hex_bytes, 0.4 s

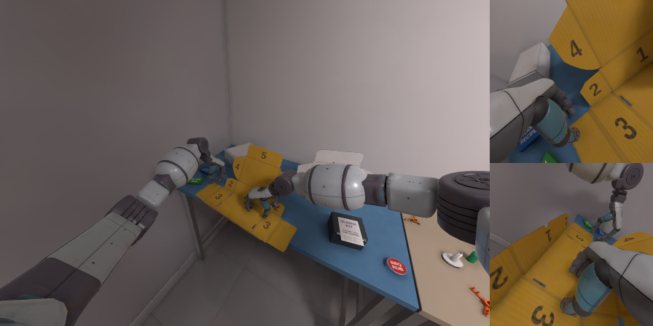R 58 644 564, 0 100 0, -82 0 57, 61, tips 21 17 153, 30 100 154, 6 98 154. L -173 630 794, -14 98 -17, -67 -22 -71, 30, tips 21 -33 153, 30 -83 154, 6 -83 155. Base. Head 15 33. Camera 1547, 0 54 84, 100 0 0

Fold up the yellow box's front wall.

8008008008008008008258008008008008008008008008007FF7E385F800800800BF4800800800800800800800800800800800800800800
